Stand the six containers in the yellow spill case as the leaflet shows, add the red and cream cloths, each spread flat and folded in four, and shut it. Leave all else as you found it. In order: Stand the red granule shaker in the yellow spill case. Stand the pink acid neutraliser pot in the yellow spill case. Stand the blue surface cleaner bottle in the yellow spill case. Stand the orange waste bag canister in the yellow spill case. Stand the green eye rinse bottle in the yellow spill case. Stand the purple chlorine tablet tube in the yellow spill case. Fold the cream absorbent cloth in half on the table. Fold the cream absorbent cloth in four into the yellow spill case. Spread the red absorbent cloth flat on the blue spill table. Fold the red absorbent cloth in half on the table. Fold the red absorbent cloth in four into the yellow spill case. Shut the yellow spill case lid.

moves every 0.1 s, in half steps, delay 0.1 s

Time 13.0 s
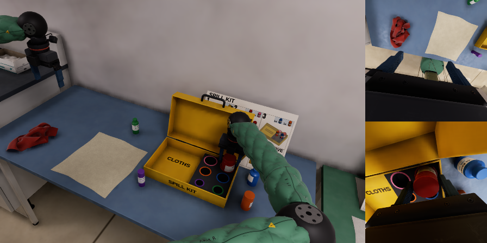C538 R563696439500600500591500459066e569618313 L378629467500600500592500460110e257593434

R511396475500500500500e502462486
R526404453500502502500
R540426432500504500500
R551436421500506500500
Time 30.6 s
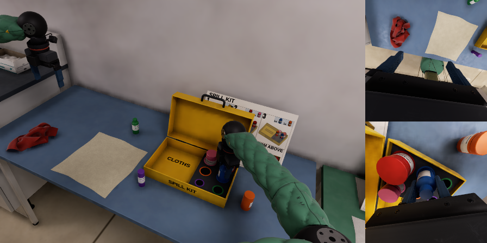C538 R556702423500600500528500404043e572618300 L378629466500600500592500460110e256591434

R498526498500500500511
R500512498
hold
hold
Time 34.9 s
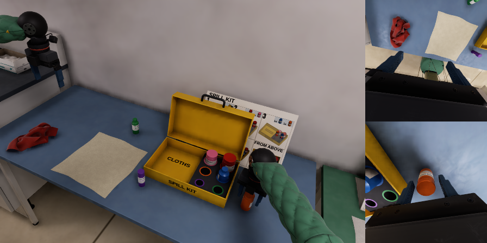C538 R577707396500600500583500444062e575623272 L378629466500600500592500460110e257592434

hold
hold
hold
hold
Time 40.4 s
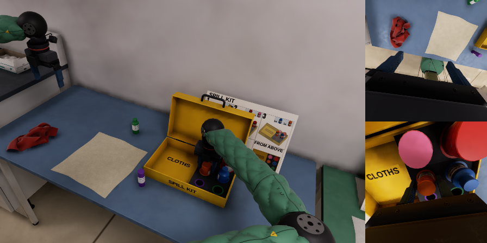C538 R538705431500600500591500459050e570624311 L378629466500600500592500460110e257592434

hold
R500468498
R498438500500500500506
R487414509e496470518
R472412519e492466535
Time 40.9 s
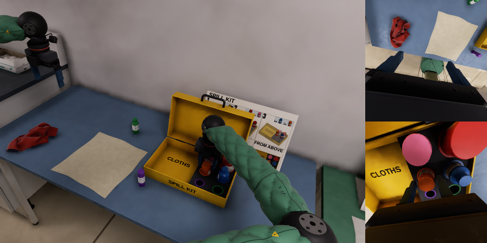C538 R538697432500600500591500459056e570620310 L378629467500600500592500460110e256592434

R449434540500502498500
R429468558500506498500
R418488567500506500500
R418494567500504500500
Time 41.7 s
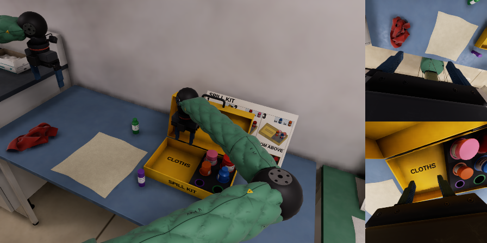C538 R508685456500600499589499454056e557616342 L378629467500600500592500460110e257592434

R418494567502504500500
R420494567500504500500
R418496567500504500500
R418494565502504500500
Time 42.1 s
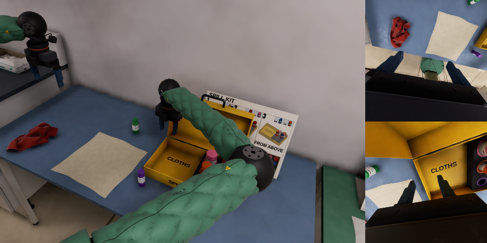C538 R491685471500600499587499451056e545617359 L377629467500600500592500460110e257592434

R418494565502506500500
R418494565502506500500
R418494567502504500500e414506583
R420494567502504500500e408504582
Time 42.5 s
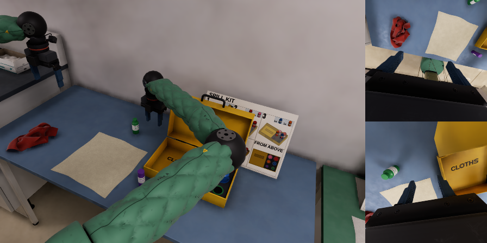C538 R473684485500600499585500448056e530617374 L377629467500600500592500460110e257592434

R418494567502504500500
R420498563502504500500
R431512554502504500500
R451530541502504500500
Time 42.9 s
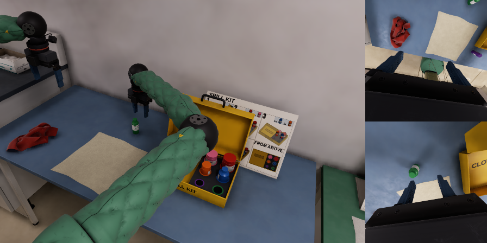C538 R458684498500600500584500445056e516617385 L377629467500600500592500460110e257592434

R473542521
R491544505
R502524496
hold
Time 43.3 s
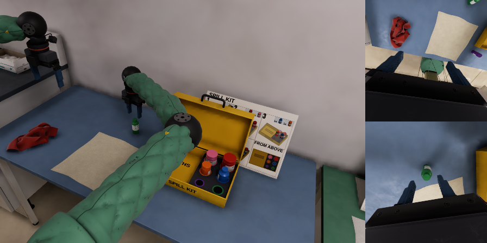C538 R451693504500600500583500444056e508622390 L377629467500600500592500460110e257592434

hold
R499518494
R499540492
R499554492498500500500
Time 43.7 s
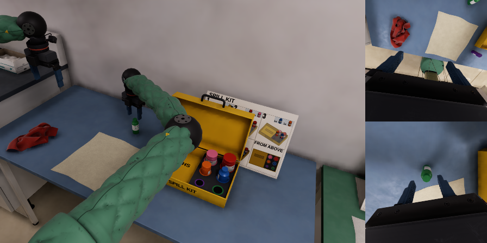C538 R451696503500600500583500444056e508625390 L377629467500600500592500460110e257592434

R500548496
R500544498
R502538498
R500520496
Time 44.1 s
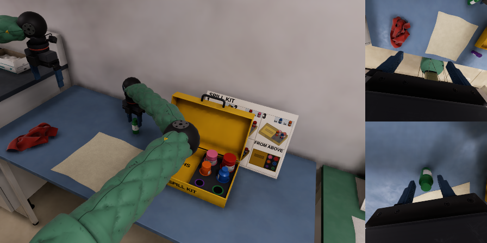C538 R451707503500600499583499444056e507630390 L377629467500600500592500460110e257592434

hold
hold
R502496498500500500469
hold
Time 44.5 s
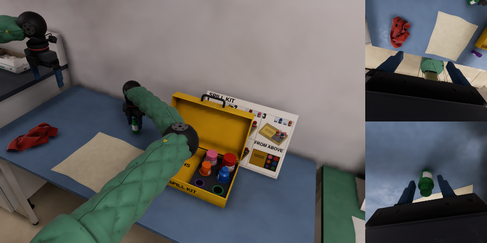C538 R451709503500600499583500444056e507631390 L377629467500600500592500460110e257592434

hold
hold
hold
hold
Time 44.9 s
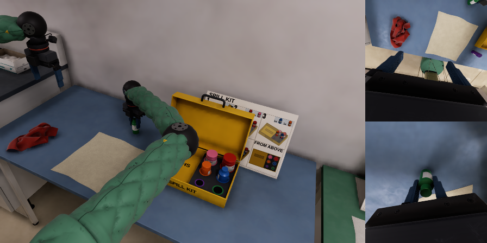C538 R451709503500600499583499444033e507631390 L377629467500600500592500460110e257592434

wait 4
R502498496
hold
hold
hold
R500466496
R503432494
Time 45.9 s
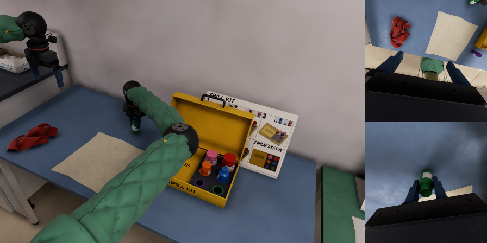C538 R451709503500600499583499444033e507630390 L377629467500600500592500460110e257592434

R516410482
R532414464
R557438442500498500500
R573470426500496500500
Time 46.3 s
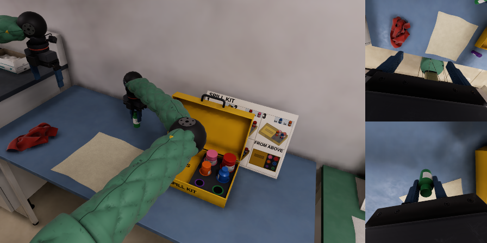C538 R456692498501600500583500444033e517621384 L377629467500600500592500460110e257592434

R584488417500496500500
R584490415500496502500
R582490417498494502500
R580490419e564496435
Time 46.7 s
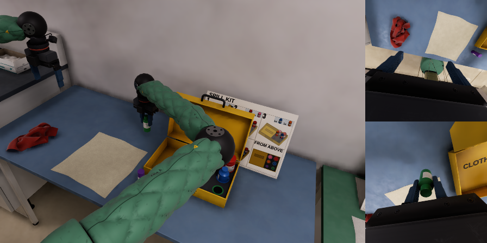C538 R473689481500600501585500447033e536619368 L378629467500600500592500460110e257592434

R580490419500496500500e560492435
R582490415500496500500
R584488415500496500500
R582490417498496500500
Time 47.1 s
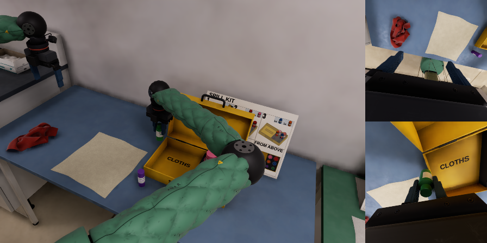C538 R489688465500600501586500450033e551617350 L377629467500600500592500460110e257592434

R582490417498496500500
R582490417500496500500
R582490419500496500500
R580490419500496500500e538498418
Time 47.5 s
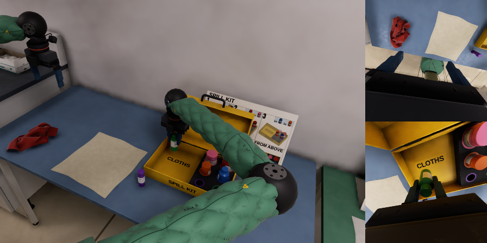C538 R507686448501600501588500452033e562617331 L377629467500600500592500460110e257593434

R582490417500496500500e534498419
R584488417500496500500e532500413
R582490417498496500500e528502417 Le513498508
R582490417498496500500e524504414
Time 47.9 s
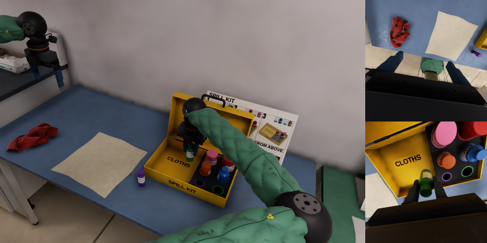C538 R524684431501600501589500455033e570615310 L377629466500600500592500460110e256592434

R580490419500496500500e520506414
R578490420500496500500e515504419
R576500422500496500500e511502425
R571510428500496500500
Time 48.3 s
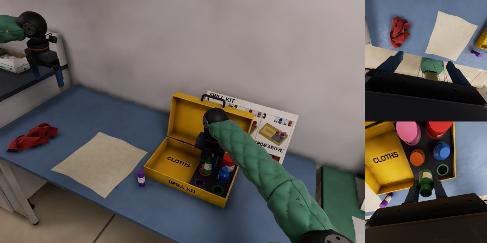C538 R541683414501600501591500457033e574616289 L378629466500600500592500460110e257592434

R544532455
R516550484
R500552498
R496534500
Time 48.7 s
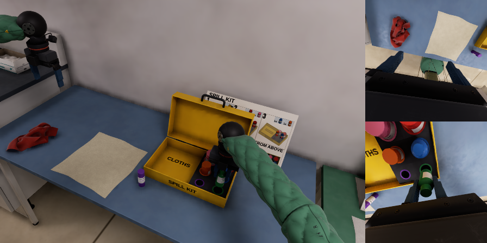C538 R549692407500600501591500459033e575619283 L378629466500600500592500460110e257593434

hold
R498500498
hold
hold
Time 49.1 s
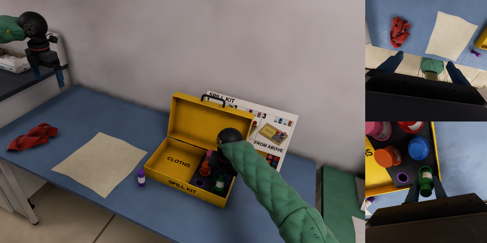C538 R549695406500600501591500459033e575620283 L378629466500600500592500460110e257593434

hold
hold
hold
R496494500
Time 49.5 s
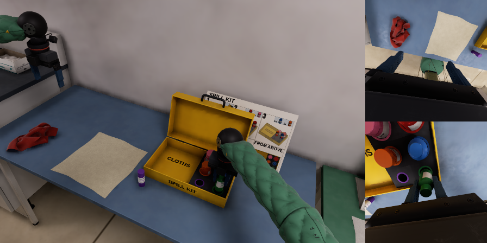C538 R549695407500600501591500459033e575620283 L378629467500600500592500460110e257593434

hold
R496496500
hold
hold
hold
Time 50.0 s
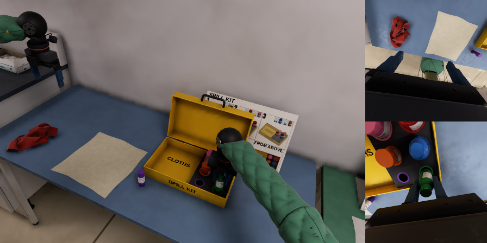C538 R549695407500600501591500459033e575620283 L378629466500600500592500460110e257593434

R498502500
R498508498
R498516498
R498522498
R498532498
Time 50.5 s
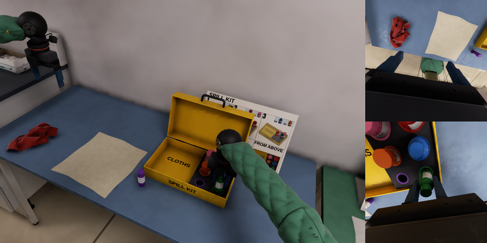C538 R549698407500600501591500459033e575621284 L378629466500600500592500460110e257593434

R498536498
R498532498
R498524500500500500511
R498510500
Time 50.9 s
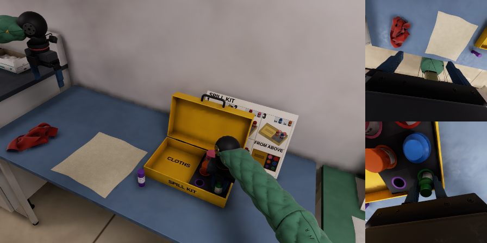C538 R549706407500600501591500459033e575623285 L378629467500600500592500460110e257593434

hold
hold
hold
hold
R498468500
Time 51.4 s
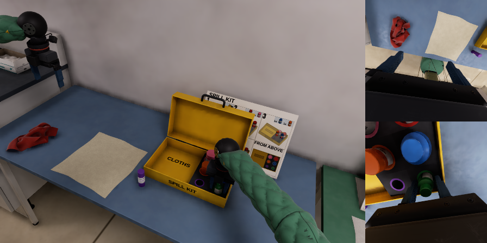C538 R549707407500600501591500459044e575624285 L378629466500600500592500460110e257593434

R498436500
R498408500e502470504
R494398497500500500506
R480392502
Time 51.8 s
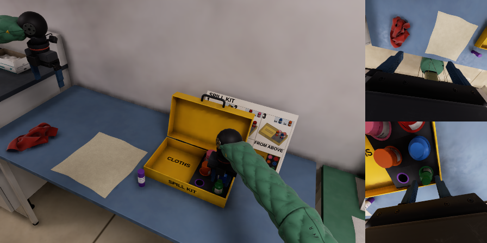C538 R548691407500600501591500459049e575618283 L378629466500600500592500460110e257593434

R461400504
R436426511498504500500
R412452514498506500500e494480556
R397474516500508500500
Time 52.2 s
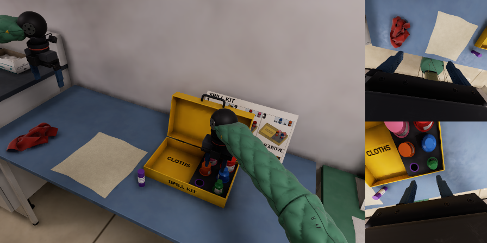C538 R536675409500600500590500457050e574614288 L378629466500600500592500460110e257593434

R391488516500508500500
R394496514500506500500
R392498514500506500500
R392498514500506500500e483494581
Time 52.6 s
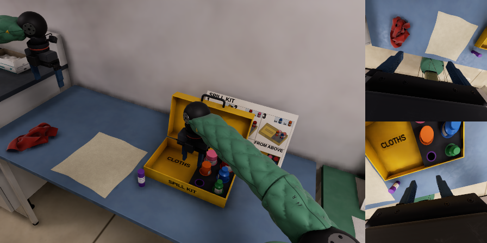C538 R514674412501600500588499452050e572613300 L378629467500600500592500460110e257593434

R393498516500506502500
R393498516500506502500
R394500514500508502500
R394498514500508500500e469498589
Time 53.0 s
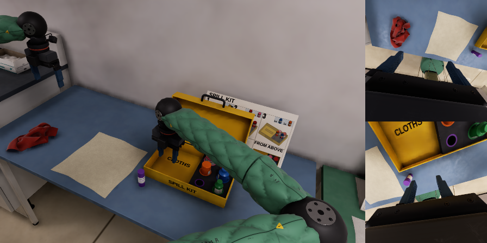C538 R491674416501600500585500448050e568612315 L378629467500600500592500460110e257593434

R398502514500506500500e468494587
R410522512500504500500
R431546508500504502500
R461566504
